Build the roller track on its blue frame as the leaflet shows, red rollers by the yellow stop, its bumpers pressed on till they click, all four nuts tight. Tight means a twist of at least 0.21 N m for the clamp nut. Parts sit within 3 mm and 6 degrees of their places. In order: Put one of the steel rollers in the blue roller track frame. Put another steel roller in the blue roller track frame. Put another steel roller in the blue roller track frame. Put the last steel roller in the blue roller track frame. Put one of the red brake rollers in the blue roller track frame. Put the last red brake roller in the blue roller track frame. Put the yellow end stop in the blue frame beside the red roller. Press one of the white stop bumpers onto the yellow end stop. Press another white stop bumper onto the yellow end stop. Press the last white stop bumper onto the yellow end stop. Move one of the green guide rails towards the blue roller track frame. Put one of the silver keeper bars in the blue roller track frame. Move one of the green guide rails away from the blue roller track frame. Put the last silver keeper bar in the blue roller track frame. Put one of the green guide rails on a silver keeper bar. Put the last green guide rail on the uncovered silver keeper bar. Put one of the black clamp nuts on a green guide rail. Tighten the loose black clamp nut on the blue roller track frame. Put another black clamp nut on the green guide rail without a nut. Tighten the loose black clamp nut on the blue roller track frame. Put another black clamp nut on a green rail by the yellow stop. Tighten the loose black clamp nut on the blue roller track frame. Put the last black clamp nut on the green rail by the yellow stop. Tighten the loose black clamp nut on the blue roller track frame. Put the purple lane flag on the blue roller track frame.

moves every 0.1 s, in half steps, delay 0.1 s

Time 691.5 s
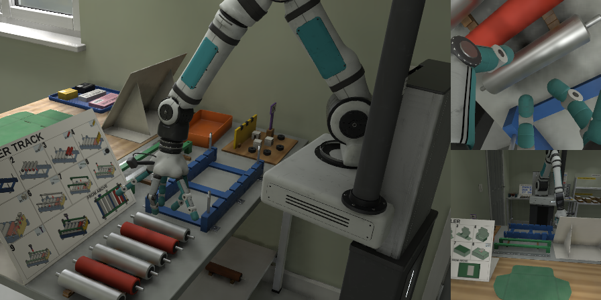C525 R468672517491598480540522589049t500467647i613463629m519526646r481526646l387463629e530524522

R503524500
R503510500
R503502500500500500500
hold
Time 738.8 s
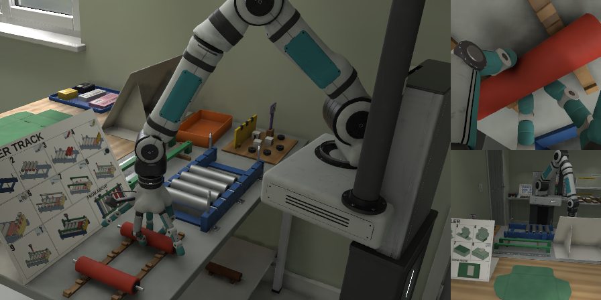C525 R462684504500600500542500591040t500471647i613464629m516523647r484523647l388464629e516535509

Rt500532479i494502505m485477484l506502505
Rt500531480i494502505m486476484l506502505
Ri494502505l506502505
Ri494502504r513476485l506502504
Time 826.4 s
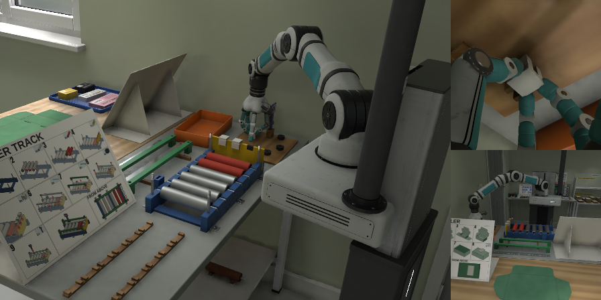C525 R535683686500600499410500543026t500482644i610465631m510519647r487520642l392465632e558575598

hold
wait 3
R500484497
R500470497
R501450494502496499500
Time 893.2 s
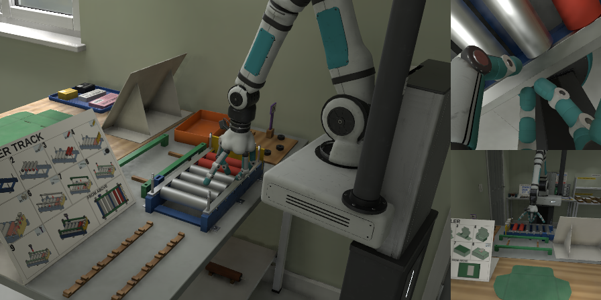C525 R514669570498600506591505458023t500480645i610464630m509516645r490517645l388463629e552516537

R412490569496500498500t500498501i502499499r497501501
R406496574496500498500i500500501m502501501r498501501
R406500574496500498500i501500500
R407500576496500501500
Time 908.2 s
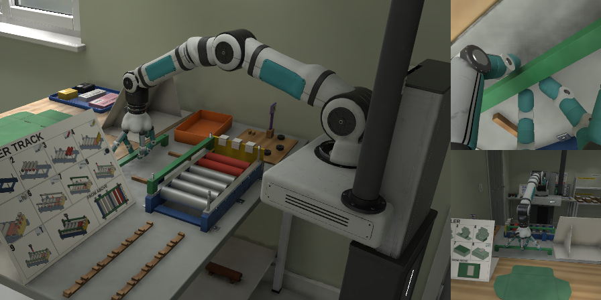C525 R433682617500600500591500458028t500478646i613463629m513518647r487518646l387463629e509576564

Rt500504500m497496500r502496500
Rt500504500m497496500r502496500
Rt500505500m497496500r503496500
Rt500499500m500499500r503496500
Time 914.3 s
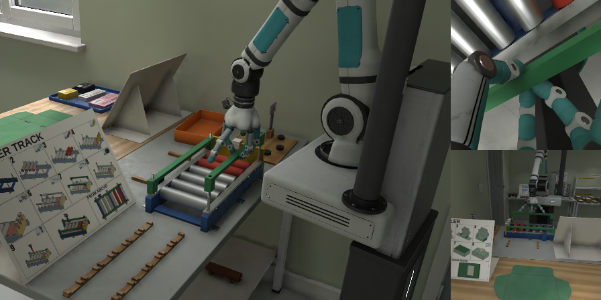C525 R517652567499600501591501459014t500484645i612463629m506513645r493513645l389464629e566510525

R502510499
R502506499
hold
hold
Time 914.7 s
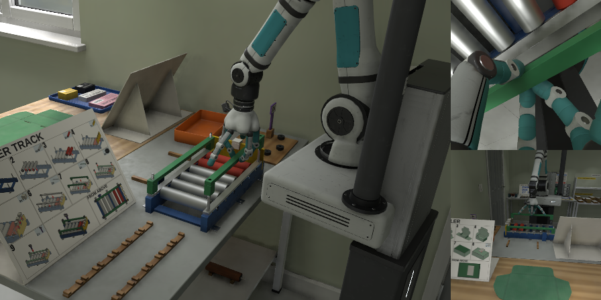C525 R517655567500600501591500458014t500484645i612463629m506513645r493513645l389464629e564511527

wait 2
R498508501
R498516501
R503514500
R509508498
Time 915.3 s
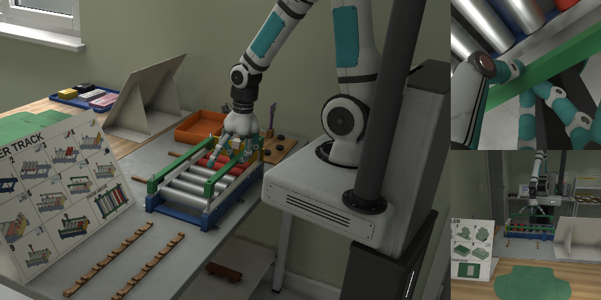C525 R517657567500600500591500458014t500484645i612463629m506513645r493513645l389464629e563511528

hold
R505502503
R501502504
R498502504
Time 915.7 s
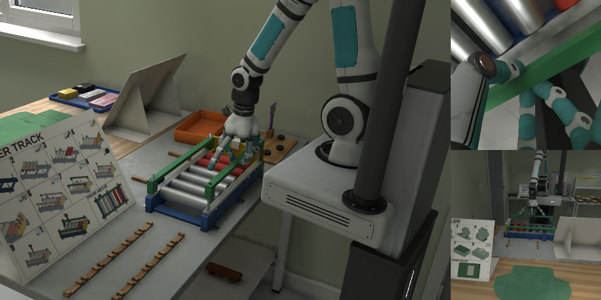C525 R517658567500600501591501458014t500484645i612463629m506513645r493513645l389464629e562512529

R498500501
R502500499
hold
hold
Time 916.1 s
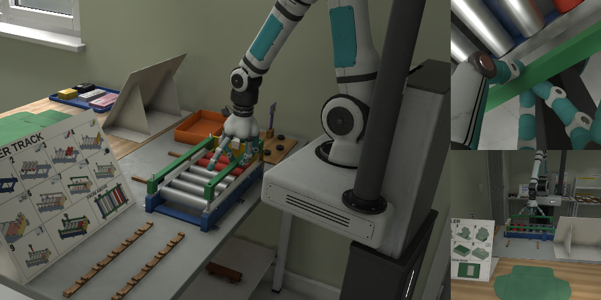C525 R517659568500600501591501458014t500484645i612463629m506513645r493513645l389464629e561512530

hold
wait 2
R502506499
R502518499
R503528500
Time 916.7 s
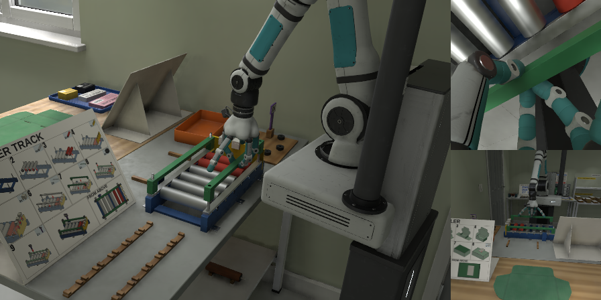C525 R517660567500600501591501458014t500484645i612463629m506513645r493513645l389464629e561512530

R503532500
R503530500
R502522499
R502512499
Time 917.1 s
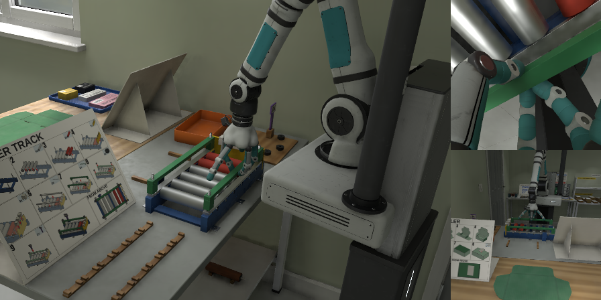C525 R517667567500600500591500458014t500484645i612463629m506513645r493513645l389464629e555514535

hold
R503498500
hold
Rt500525483m490480485r509482487
Rt500514492i496501503m495487492r505488493l503501503
Rt500487505i488504509m513513506r487513506l512504509
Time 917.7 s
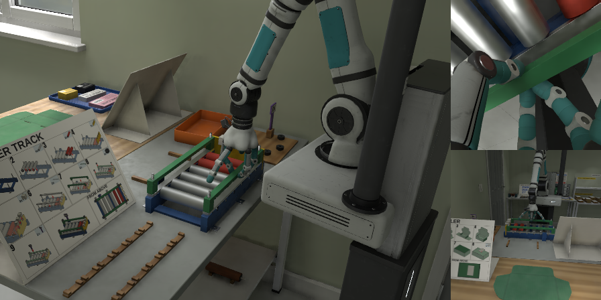C525 R517668567500600501591501458014t500484645i612464629m506513645r493513645l389464629e554515536

Rt500449507i480507514m535543507r466543507l520507514
Rt500433503i479507514m540551504r460552504l522507514
Rt500442497i484505510m534547497r466547497l516505510
Rt500471494m520527493r480527493
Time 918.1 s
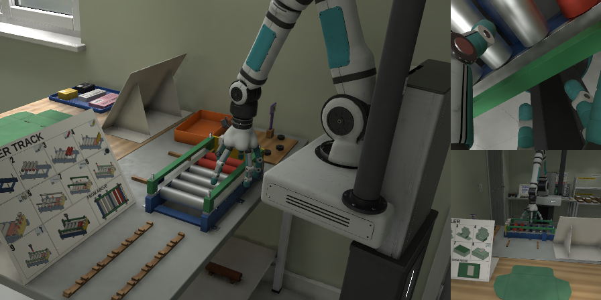C525 R517668567500600501591501458118t500430653i592470643m538552653r461553653l408470643e554515536

Rt500488496m510514495r490514495
Rt500495498i498501501r496506497
hold
Rt500504499i498501500m500500499r501499499l502501500
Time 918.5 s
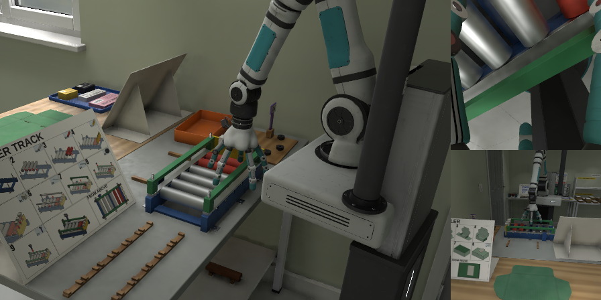C525 R517668567500600501591501458158t500411647i586472647m553572647r447572647l414472647e554515536

R503486500t500510500i494502500m497496500r503496500l505502500
R501472502t500512500i492503500m495494500r505494500l508503500
R504454505500496500500t500510500i491503500m494492500r506492500l510503500
R505444516500488500500t500507499i490503499m494492499r506492499l510503499
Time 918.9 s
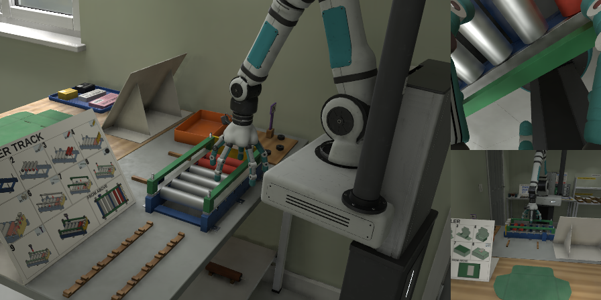C525 R517664568500600501591501459147t500421647i579475647m549567647r451567647l421475647e556514534

R514452553500472500500t500505499i490503499m494492499r506491499l510503499
R519470589500456500500t500504500i490503500m494492500r506491500l510503500
R523488607499440498500t500504500i490503500m494492500r506491500l510503500
R522496605500428497500t500506500i489503500m494491500r507491500l510503500
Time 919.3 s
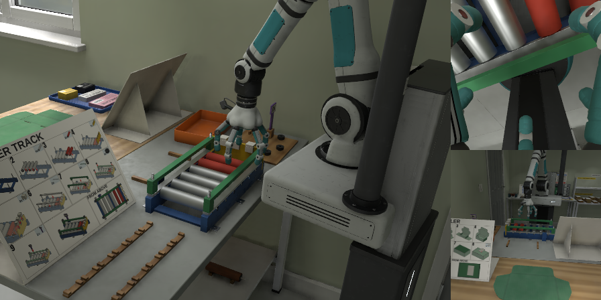C525 R519655578499600501597501477128t500428646i568478646m542558647r458558646l432478647e562512532

R521500595502418499500t500507500i489504500m493491500r507491500l511504500
R520498584500412500500t500508500i489504500m493491500r507491500l511504500
R518498575500412500500t500508500i489504500m493491500r507490500l511504500
R517498570502412499500t500508500i489504500m493490500r507490500l511504500
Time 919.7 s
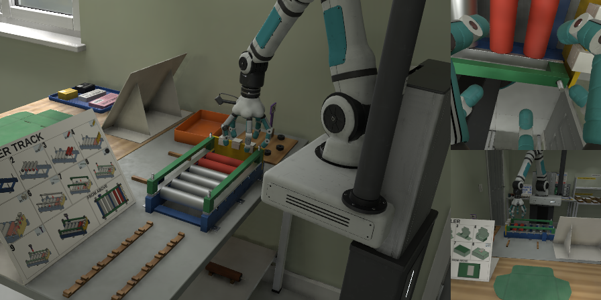C525 R523655601500600499591501542102t500437647i554483647m534547647r467546647l446483647e560516543

R515500567503410500500t500508500i489504500m493490500r507490500l511503500
R514500563501410502500t500509500i489504500m493490500r507490500l512503500
R514500563500412500500t500510500i488503500m493490500r507490500l512503500
R515502564502412499500t500510500i488503500m493490500r507490500l512504500
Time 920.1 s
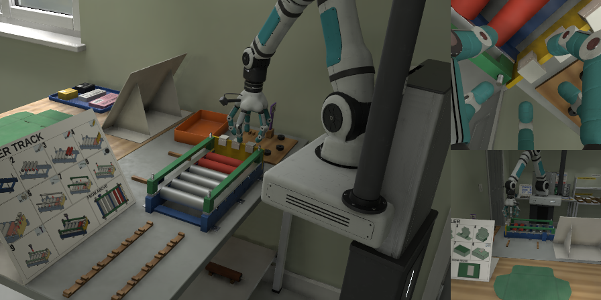C525 R526655615499600499545501589077t500447647i541487647m526535647r475534647l459486647e559519551

R516506566502410499500t500511500i488503500m493490500r507491500l511504500
R516508569500410500500t500511500i490503500m494491500r503496500l507503500
R518512575500412500500t500511500i495502500m497495500r503496500l505502500
R519520582501412502500t500511500i497502500m497497500r502497500l504501500
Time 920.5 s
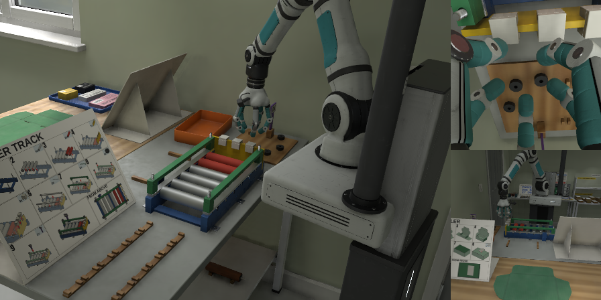C525 R529657630500600499481501598052t500460647i528490647m518525647r481526647l470490647e559524560

R519542589503416500500t500508500i499501500m499499500r501499500l501500500
R521564591502422499500t500506498i489504496m493491496r507491496l511504496
R516578569502440499500t500501500i499500500m500499500r501499500l501500500
R510582538501460502500t500503500
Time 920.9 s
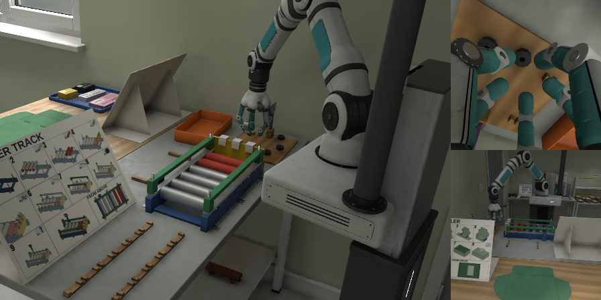C525 R533668649501600499429501571037t500470646i523493645m514520646r485521645l476492645e558536575

R504566512503480500500t500507497i492502496m495493496r505493496l508502496
R500544500t500500501i502499501m501502501r499501501l498500501
R499520498503498500500t500500501i503499501
R500506497
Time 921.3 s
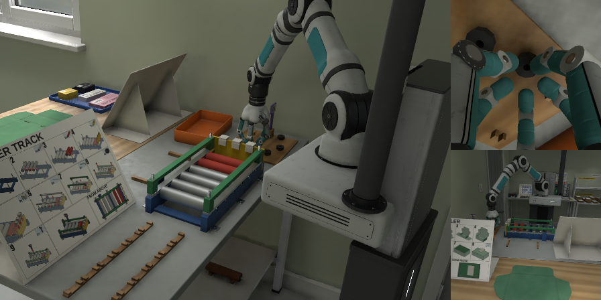C525 R533681652501600500421501561032t500473646i521493645m513518645r487519645l478493645e556546583

Rm502503501
Rm501501500r499501500l499499500
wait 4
R500496497
R499496496
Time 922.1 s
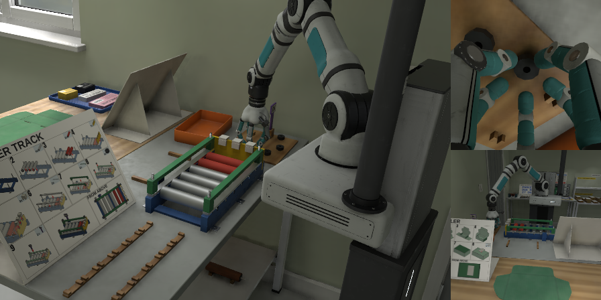C525 R533681652500600500420500560039t500473647i526491647m516522647r484522647l474491647e556546583

hold
hold
hold
R503508498
R503518498
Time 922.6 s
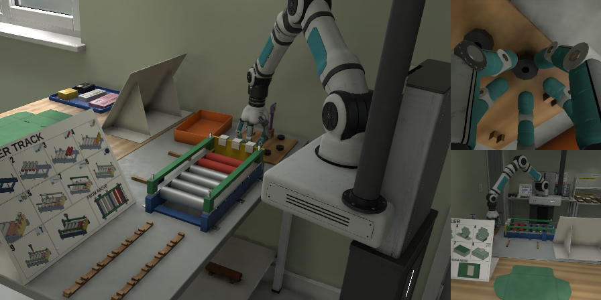C525 R533681652500600500420500560039t500473647i526491647m516522647r484522647l474491647e556546583

R502522499
R500520500
R500512497
hold
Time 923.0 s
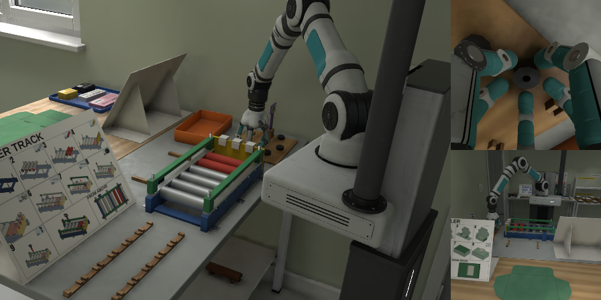C525 R533685652500600500420500560039t500473647i526491647m516522647r484522647l474491647e556549585

R502498499
hold
Rt500502500i498501500m499498500r501499500l502501500
Rt500505500i495502500m497496500r503496500l505502500
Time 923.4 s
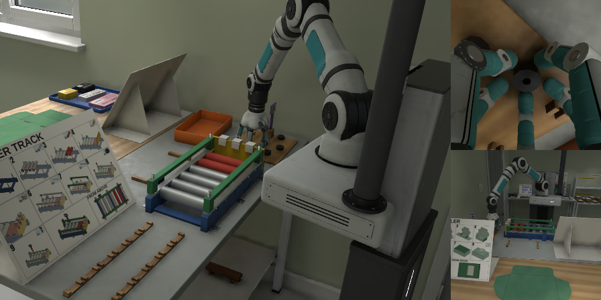C525 R533686652500600500420500560039t500473647i526491647m516522647r484522647l474491647e556549585

Rt500505500i492503500m497496500r505493500l508503500
Rt500505500i495502500m497496500r503496500l505502500
R500498497500502500500t500505500i495502500m497496500r503496500l506502500
Rt500505500i499500500m497495500r503496500l502501500
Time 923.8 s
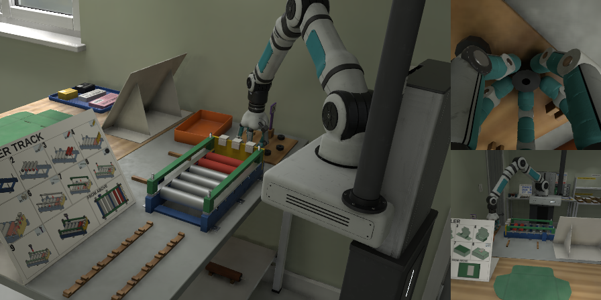C525 R533686652500600500420500560028t500478647i520494647m513518647r487517647l480493647e556549585

R500496497500500500500t500511494i484505491m490486491r510486491l517505491
R502486499t500521486i470510478m481475478r519474478l531510478
R500472500500498500500t500524483i466511474m479472473r520472473l534511473
R500452497500494500500t500522485i469510477m481474477r518475477l530512476
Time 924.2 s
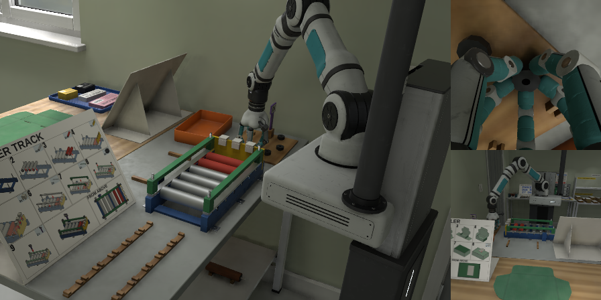C525 R533684652500600500421500561022t500481646i518495646m512516646r489515646l482493646e556549585

R499438488500488500500t500524483i466510473m479472473r521472473l533514472
R493422472500478500500t500526481i463510470m478470470r523470470l535515469
R487414454500470500500t500527481i462510468m476469468r524469468l536516468
R481420434500462500500m476469467r524469467l536516467
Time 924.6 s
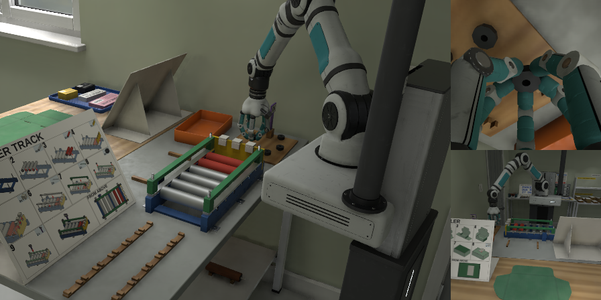C525 R532670648500600500414500550022t500482645i518496645m512515646r489515646l483493646e557540579

R477434419500454500500r524468467
R474448409497442500500
R473460404497434500500
R470470401500426500500
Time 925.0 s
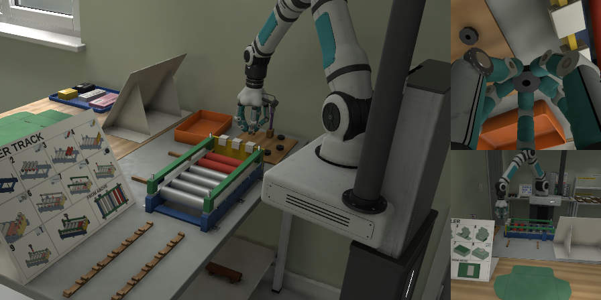C525 R528658633500600501402500521022t500482645i518496645m512515646r489515646l483493646e558527564

R470476401500418500500
R474484406497414500500
R476488412497414500500
R476492417498414501500i461509468m475469467l536517467
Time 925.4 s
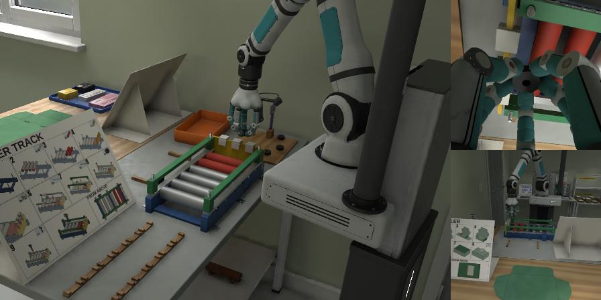C525 R521653610500600500410501456022t500482645i518496645m512515646r489515646l483493646e559519550

R477494419500414500500
R478496421500412500500
R479496422497412500500
R479498422497414500500
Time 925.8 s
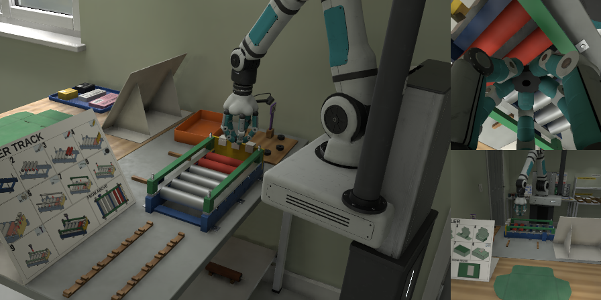C525 R516652593500600501456501410022t500482645i518495645m513515646r489515646l483494646e560515540

R478498421498414501500
R476498415498414501500
R475498410498414501500
R476498405498416501500i461508468m474470467r524468466l536518467
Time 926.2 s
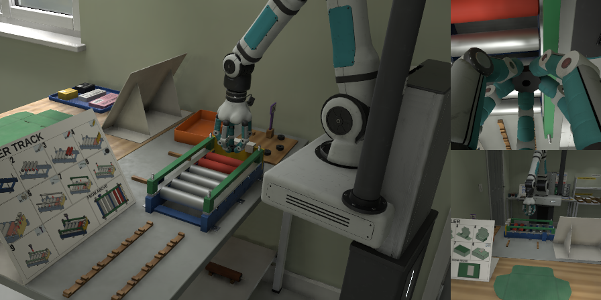C525 R511652575500600500519500402022t500482645i518495645m513515646r489515646l483494646e561512531

R474498399498418501500
R472500397498426501500
R471500398498436501500
R470498397498448501500
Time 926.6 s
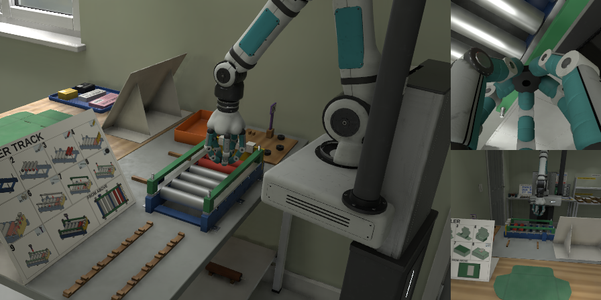C525 R505652553500600501569500428022t500482645i518495645m513515646r489515646l483494646e563511524

R471500398498456501500
R474508406498464501500
R478516421497474500500m473471467
R485520448497484500500
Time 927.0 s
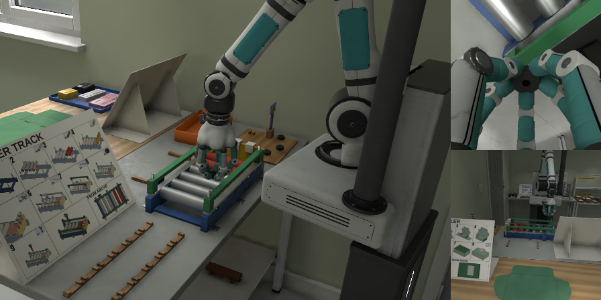C525 R500652534500600501587501451022t500482645i518495645m513515646r489515646l483494646e562510519

R491520476498490501500
R498514494
hold
hold
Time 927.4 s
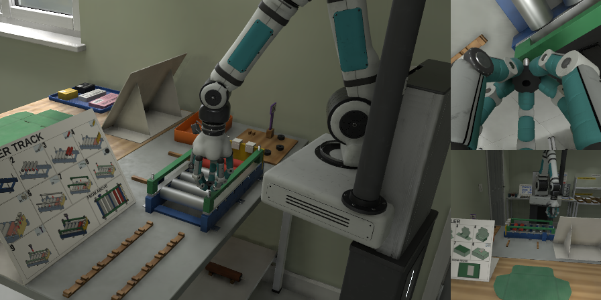C525 R498657527500600501591500459022t500482645i518495645m513515646r489516646l483494646e557512518

R503498500498500501500
Rm472471466l536518467
hold
hold
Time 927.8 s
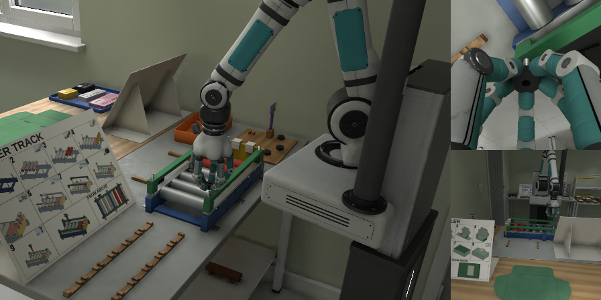C525 R498657527500600500591500459022t500482645i518495645m513515646r489516646l483494646e557512518

hold
hold
R502500503t501526482m472471466
hold
hold
Rt501526482i462507469r524467465l536519466
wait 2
R502504503
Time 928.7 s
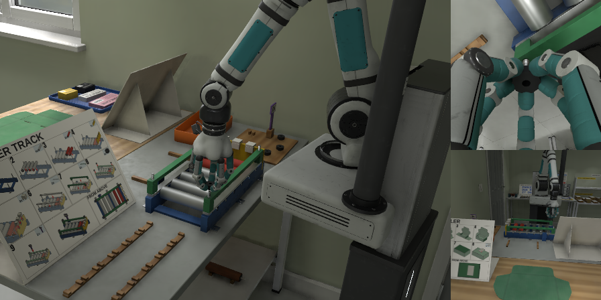C525 R498657527500600500591500459022t500482645i517495645m512515646r489515646l483494646e557512518

R501510504
R501516502
R501518502
R503518500
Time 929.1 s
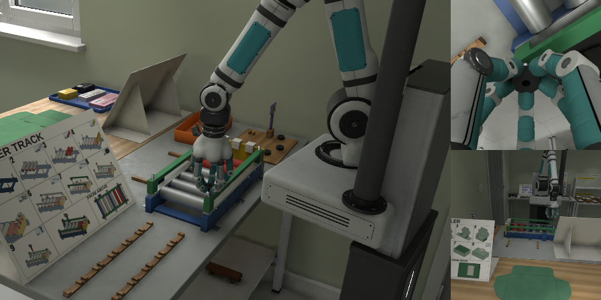C525 R498659527500600500591500459022t500482645i517495645m512515646r489515646l483494646e555512518

R501514502t501525483m471472466l535519467
hold
hold
hold
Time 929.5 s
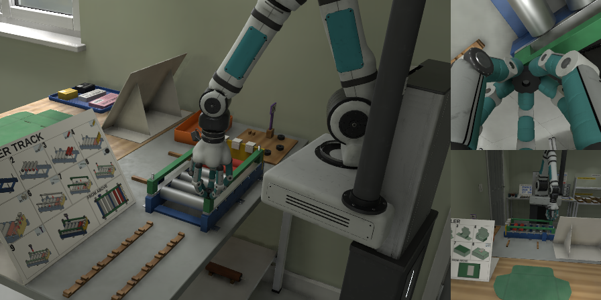C525 R498662527500600500591500459022t500482645i517495645m512515646r489515646l482494646e552513519

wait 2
R501500502500544500500
R501500502500588500500
R501500502500606500500
R501500502500606500500
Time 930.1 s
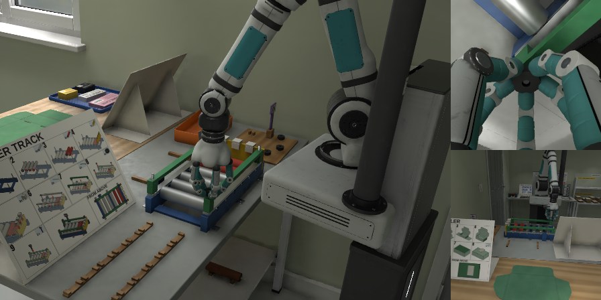C525 R498662527500600500574500433022t500482645i517495645m512515646r489516646l482494646e552513519

R501500502500606500500
R501500502501608502500
R501500502501608502500t501525483i462507470m470472466r524467464
R501500502500606500500
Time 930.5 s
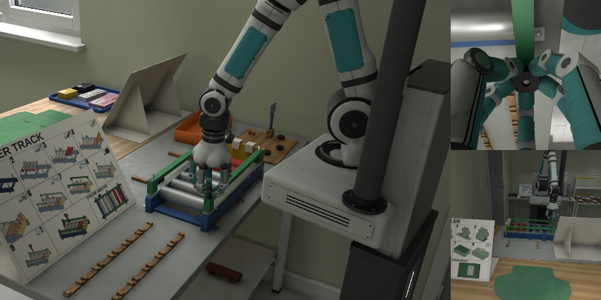C525 R498662527500600500515500401022t500482645i517495645m512515646r489516646l482494646e552513519

R501500502500606500500
R501500502500606500500
R501498502500606500500
R500498503500606500500
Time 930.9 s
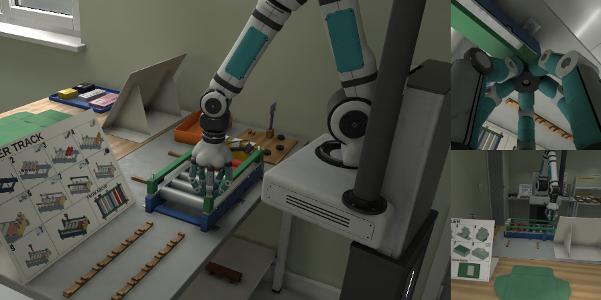C525 R498662527500600500432500426022t500482645i517495645m512515646r489516646l482494646e552513519

R500500503500608500500
R500498503500608500500
R500498503498606501500
R500498503498606501500
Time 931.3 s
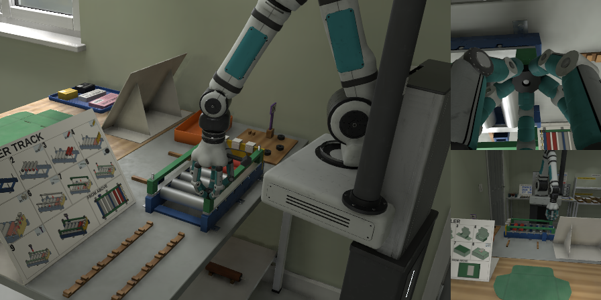C525 R498662527500600500400500497022t500482645i517495645m512515646r489515646l482494646e552513519

R500498503500606500500
R500498503500606500500
R500498503500606500500t501525483i463507470m469473465
R501498504500608500500
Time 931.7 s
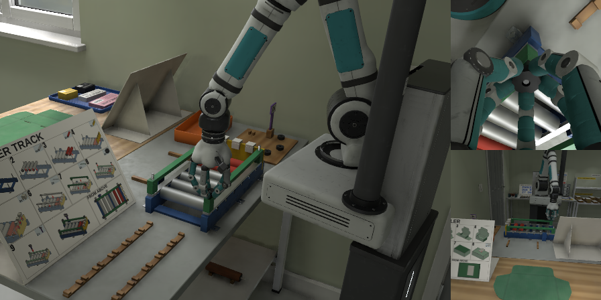C525 R498662527500600500420500561022t500482645i517495645m512515646r489515646l482494646e552513519

R501498504498608501500
R501498504498606501500
R502498503500606500500
R502498503500606500500
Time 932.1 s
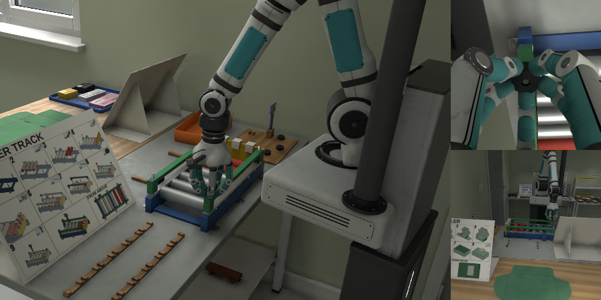C525 R498662527500600500497500600022t500481645i517494645m512515646r489515645l482494646e552513519

R502498503500606500500
R502498503500606500500
R500498503500606500500t501526483i462508469m483469471r522467465l535520466
R501498504500608500500t501526483m485468473l535521466
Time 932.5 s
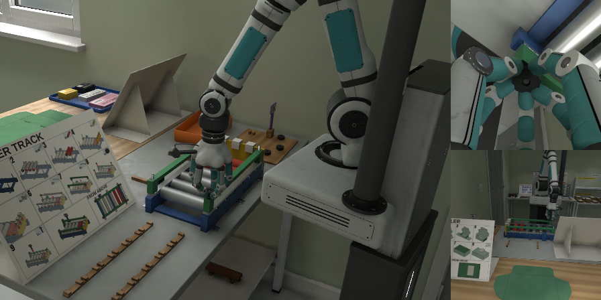C525 R498662527500600500561500579021t500481645i518494645m501519643r490515645l483494646e551513519

R502498503501608502500
R502498503501580502500i462508469m486467473r523466465
R501498504500536500500m487467472l535522466
Rt500526482i461509468
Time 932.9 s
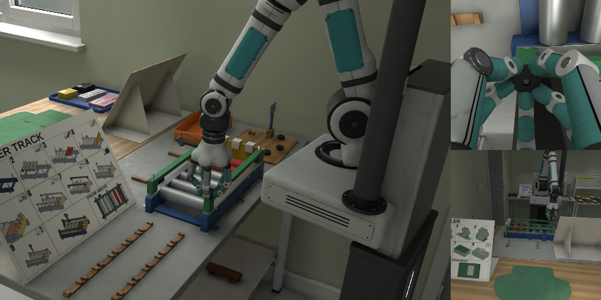C525 R498662527499600500600501509021t500481645i518494646m502519643r490515645l483494646e552513519

Rm488466472r522466464l534522466
Rt500525483i463510470m488467473r521467467l535520467
Rt500513493i480504488m493483490r512482487l519510488
Rt500499500i499500500m499500500r501500500l501500500
R502498503500494500500i500499500m500501500r500501500l499500500
R502498503500490500500i501500500
